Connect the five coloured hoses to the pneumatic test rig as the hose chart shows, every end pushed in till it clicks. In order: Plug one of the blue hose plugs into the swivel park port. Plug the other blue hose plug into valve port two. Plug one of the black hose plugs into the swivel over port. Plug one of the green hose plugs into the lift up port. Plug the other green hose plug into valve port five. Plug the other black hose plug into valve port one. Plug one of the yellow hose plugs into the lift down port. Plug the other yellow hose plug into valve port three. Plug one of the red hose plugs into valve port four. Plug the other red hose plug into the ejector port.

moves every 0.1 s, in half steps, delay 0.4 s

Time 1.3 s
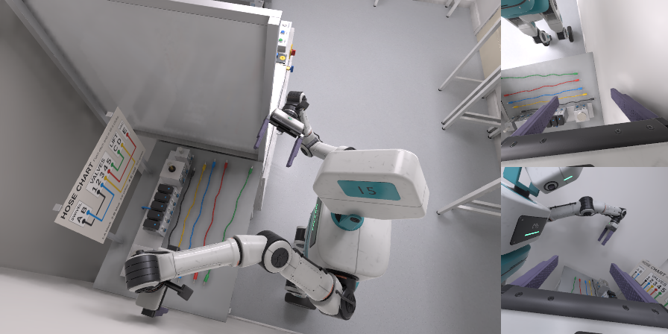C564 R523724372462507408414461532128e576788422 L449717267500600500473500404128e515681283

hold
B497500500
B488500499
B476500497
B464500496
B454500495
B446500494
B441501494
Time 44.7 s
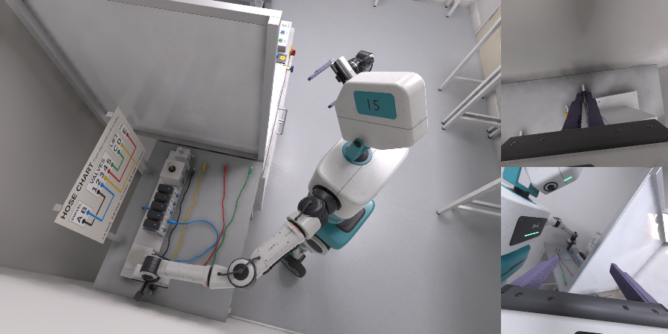C564 R574723446423507437439461569128e645788466 L406809271475596484405479523012e497736274

L518474507498534496500
L520478507498534496500
L520480509498536494500
L520482509498536494500
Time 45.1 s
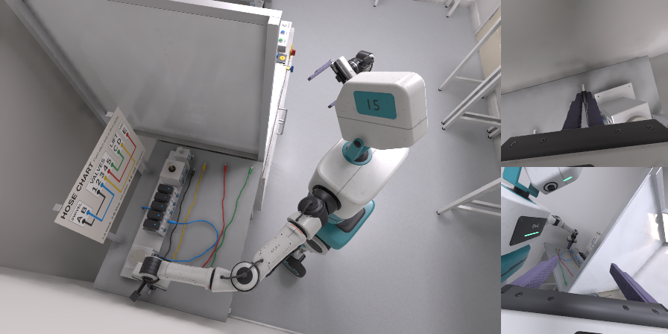C564 R574723446423507437439461569128e645788466 L408802272475596488410481538012e499734271

L520486511498534496500
L520488511498534496500
L520490511498534496500
L518492511498534498500e513500485
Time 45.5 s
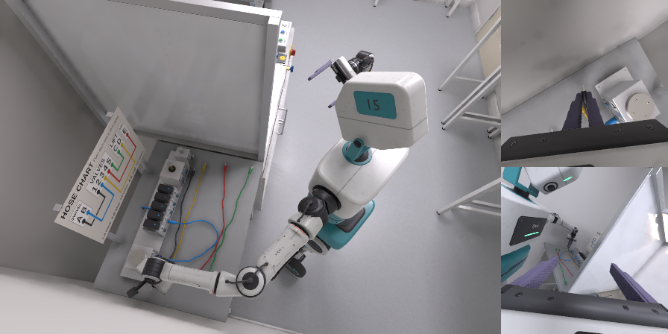C564 R574723446423507437439461569128e645788466 L412797273475597492423485562012e503731268

L516496511496534498500
L515496513496534496500
L513500514496534496500
L509500514496534498500
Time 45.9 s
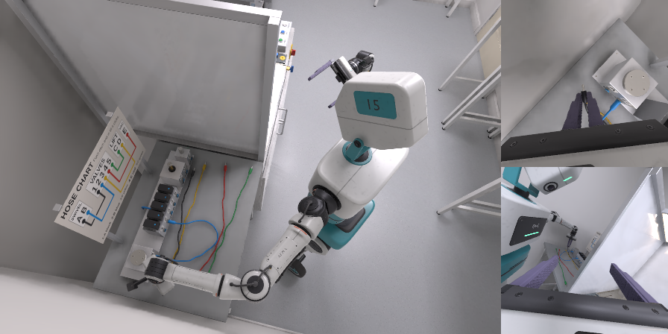C564 R574723446423507437439461569128e645788466 L416794276476597497442488580012e506728265

L507502514496534498500
L503504514496534498500
L499506514496534500500
L496508512496534500500
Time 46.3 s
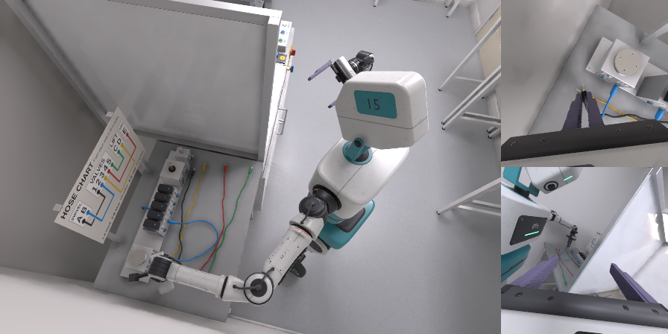C564 R574724446423507437440461569128e645788465 L420793278478597500465492593012e508729263

L494510512496536500500
L488512512496534500500
L486512511496530500500
L484512507496526500500
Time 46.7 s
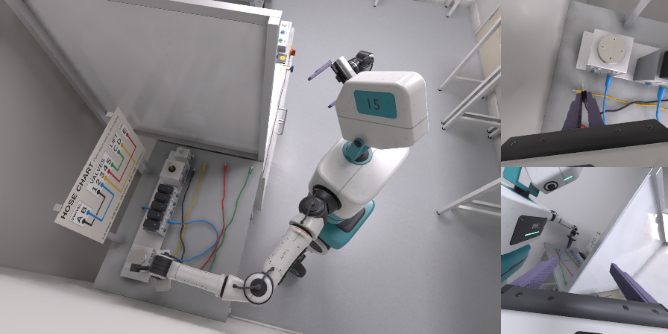C564 R574723446423507437439461569128e645788465 L420794281478598502490495599012e508728263

L480514507496514502500
L480514507498504502500
L488510504
hold
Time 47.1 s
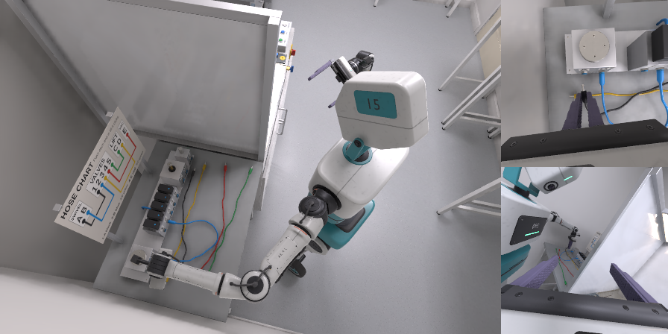C564 R574723446423507437440461569128e645788465 L418797284480598505516499599012e506730265

hold
hold
hold
L496498502
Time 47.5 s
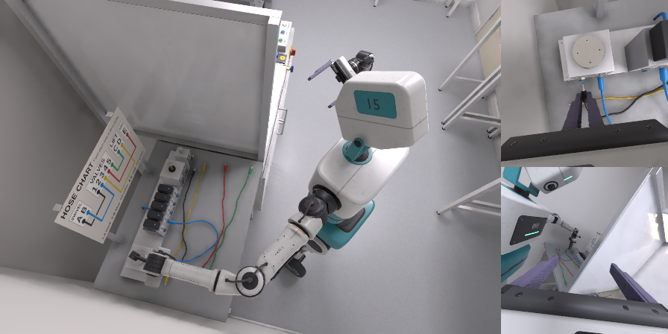C564 R574723446423507437439461569128e645788465 L415800285479598505523500597012e503731268

L490498502500500498500
L488500502
L488500502
L490498502
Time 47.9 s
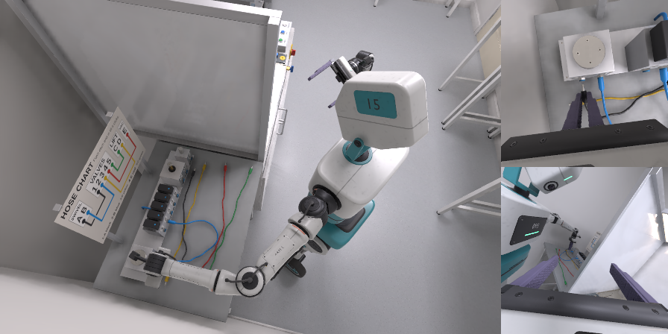C564 R574723446423507437439461569128e645788465 L415800285479598505523500597012e503731268

L490498502
L490500502
L488500502
L486500505
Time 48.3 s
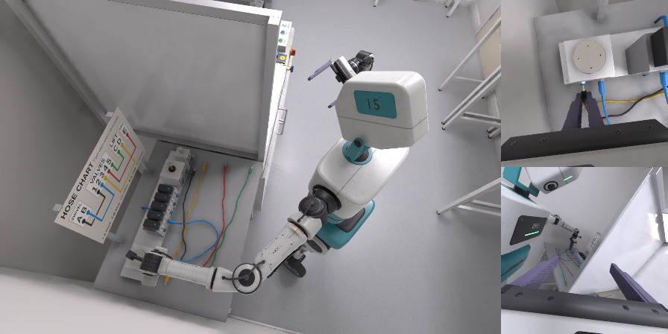C564 R574723446423507437440461569128e645788465 L412799286480598505523500597012e500733271

L484500505
L484500505
L482500505
L478500505
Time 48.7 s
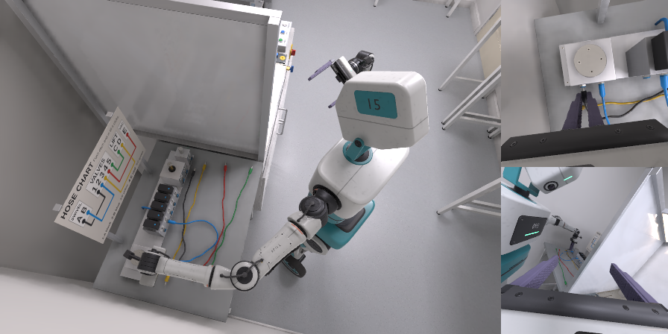C564 R574723446423507437440461569128e645788465 L411799286481598505523500597012e498734273

L476500505
hold
L484500505
hold
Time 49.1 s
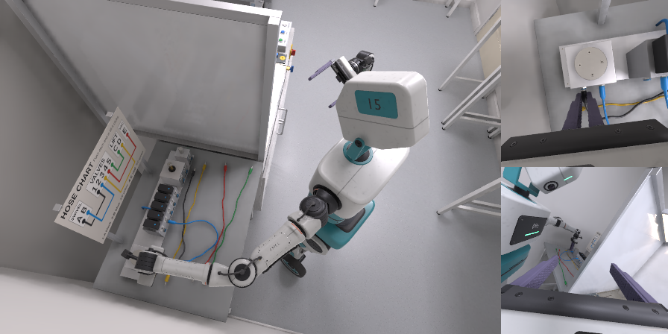C564 R575723446423507437440461569128e645788465 L409799287482598504523500597012e496735275

hold
L490500502
L496500502
L500500502
L504500500
hold
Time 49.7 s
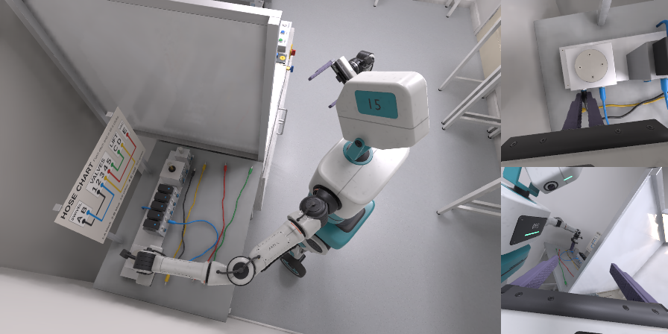C564 R575723446423507437440461569128e645788465 L409799287482598504523500597012e495735277

hold
L502498502500500500516
L500498502
hold
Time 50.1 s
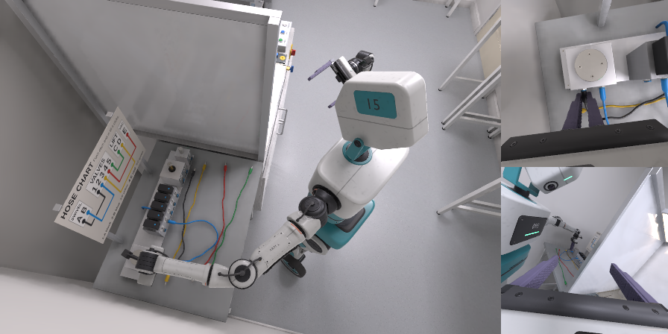C564 R574723446423507437440461569128e645788465 L409799287480598504523500597012e497734274

hold
hold
hold
hold
hold
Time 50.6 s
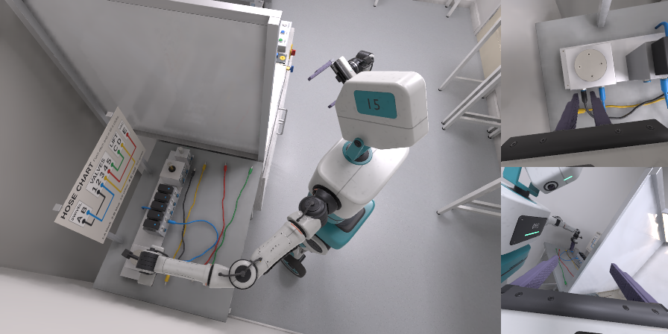C564 R574723446423507437440461569128e645788465 L409799287479598504523500597028e497734274

L508490502
L518480507500502500500
L527476517500512500500
L533478529500522500500
L542480542500530502500
L550482554500534502500
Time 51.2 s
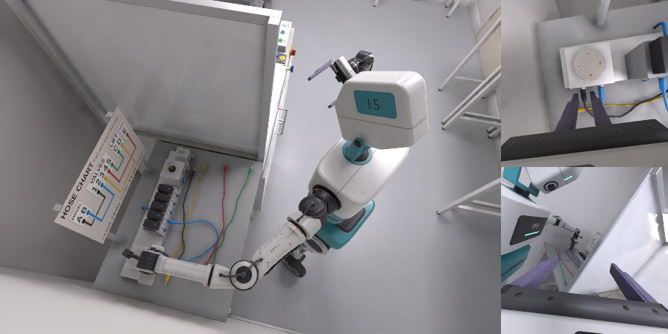C564 R574723446423507437439461569128e645788465 L410798287479598504523500597028e498734273

L558484566502534502500
L563484574502534502500
L565486578502534502500e519496483
L565490580502534502500
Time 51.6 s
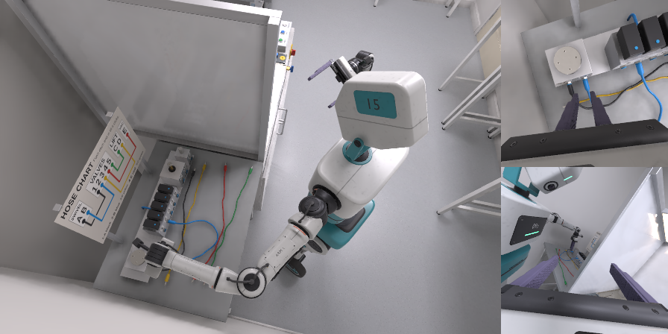C564 R574723446423507437439461569128e645788465 L418793295479597508540501592028e503731268

L565492582502532502500
L565494584502530500500
L565496582502528500500
L567498582502528500500
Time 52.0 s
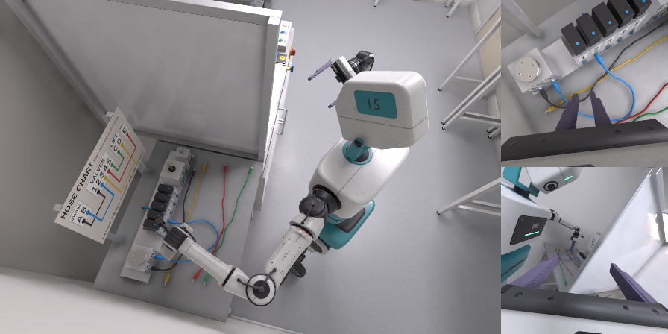C564 R574723446423507437439461569128e645788465 L432789311479597514562502578028e509728262

L567498582502528502500
L565500582502528502500
L565502582502528500500
L565502582502528500500
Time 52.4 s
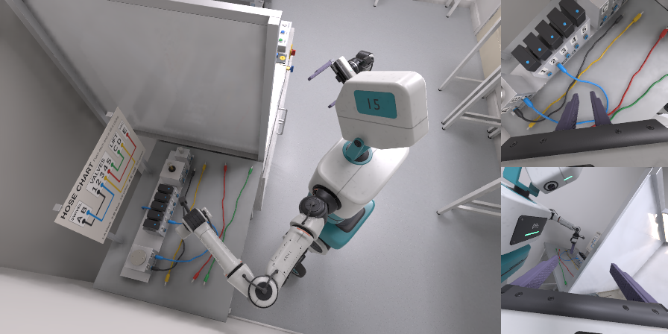C564 R574723446423507437439461569128e645788465 L447788329481597519578503562028e511727261

L567504582502528500500
L567504582502528500500
L565506582504530502500
L567508582504530500500
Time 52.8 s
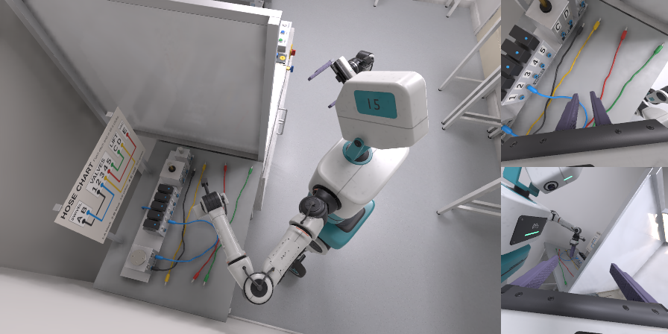C564 R574723446423507437439461569128e645788465 L462788347484596523590504544028e508728264

L567510582502532500500
L567512580502534502500e454522560
L565514576504534502500e460514564
L561514572504534500500e464516563
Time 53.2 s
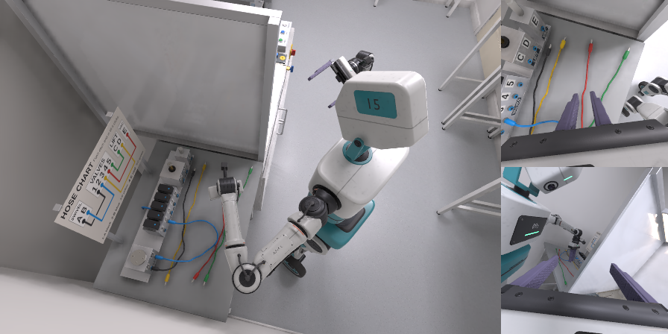C564 R574723446423507437439461569128e645788465 L477790365489595528597505523028e500732271

L554518564504536500500e472524555
L546522554504536500500e480524547
L536522543504532500500e485516539
L525520531504528500500e491512526
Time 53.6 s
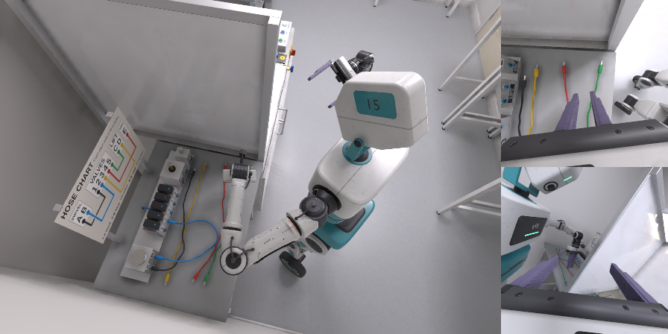C564 R574724446423507437439461569128e645788466 L492792382495595531600506498028e490737285

L515516521502520500500
L508514512502510500500
L504510504
hold
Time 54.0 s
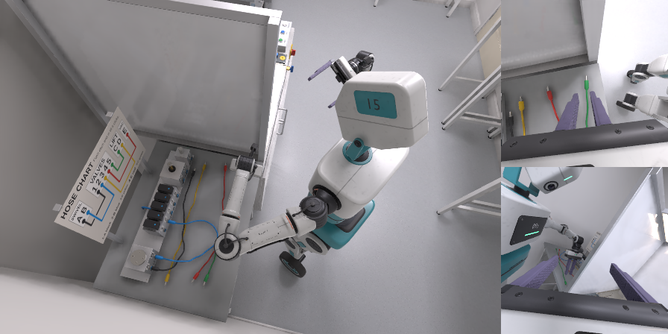C564 R574724446423507437440461569128e645788465 L501797393503594533596506472028e485742297

hold
hold
L502502508
L505508514
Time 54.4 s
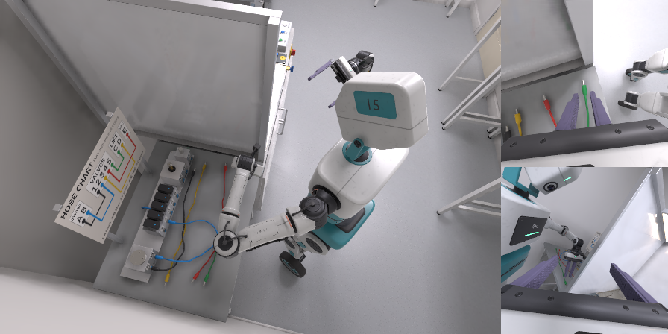C564 R574723446423507437439461569128e645788466 L503800395506594534594507465028e484743299

L507520518
L505528518500500502500
L502534512
L500534506
L498526504
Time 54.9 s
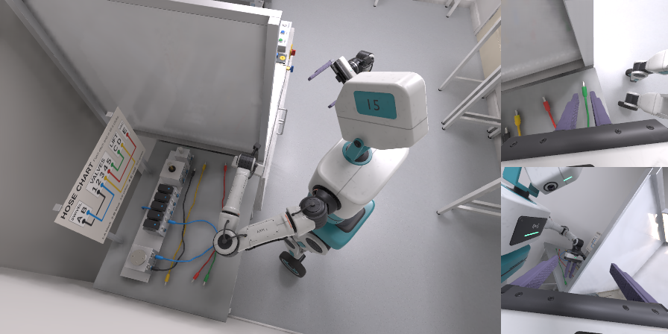C564 R574723446423507437440461569128e645788466 L504800397506594534594507466028e483744301

L498516502
L500508500
hold
hold
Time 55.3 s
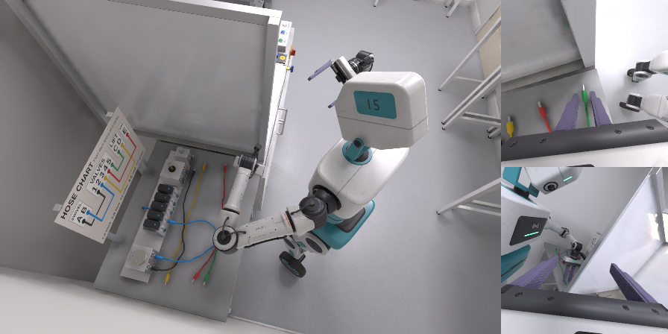C564 R574723446423507437439461569128e645788466 L504807399505594534594507466028e483747304

L500500500500500500472
hold
hold
hold
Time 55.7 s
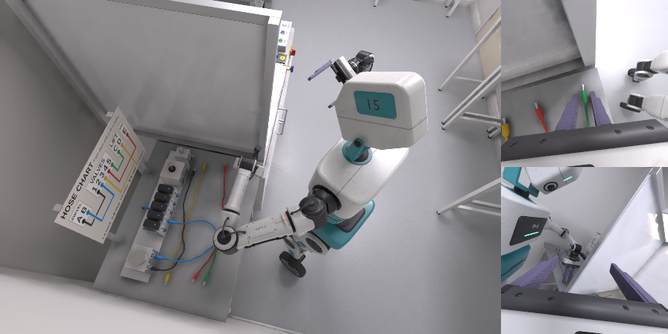C564 R574723446423507437439461569128e645788466 L504810400505594534594507466028e483748303

hold
hold
hold
hold
L498488500
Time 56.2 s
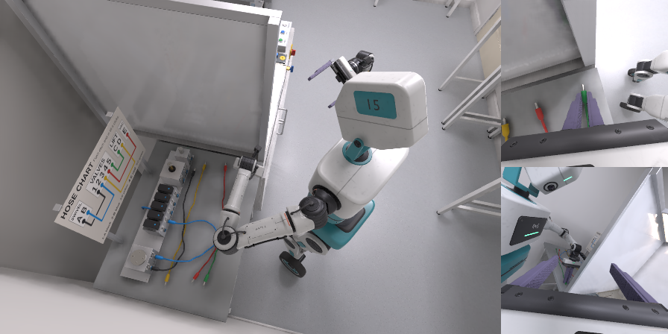C564 R574723446423507437439461569128e645788466 L504810400505594534594507465012e483748303

L496476498500496498500
L490468498500484498500
L484466497500472500500
L476464493498466498500
L468464491498464498500
L460468489500462498500
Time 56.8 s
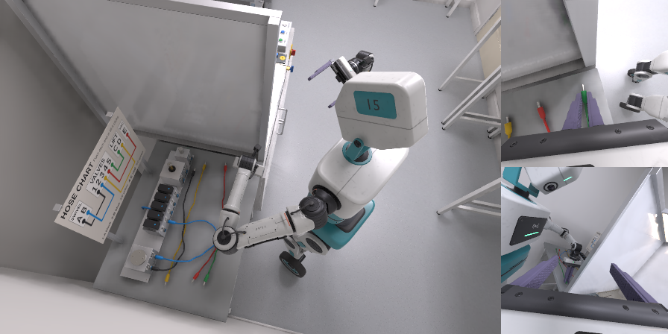C564 R574723446423507437439461569128e645788466 L504807399505594534594507467012e483747303

L456470488500462500500
L451474486500462500500
L447478484500462498500
L443480482500464498500
